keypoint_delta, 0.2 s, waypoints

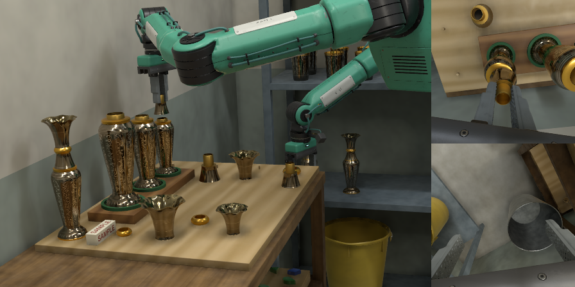R 240 648 2119, 0 100 0, -67 0 -74, 110. L -170 315 1838, 0 100 0, -61 0 -80, 19. Base. Camera 1394, -1 24 97, 100 6 0

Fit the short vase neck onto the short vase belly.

R500500500 L496506505510501515487501485 B500500500
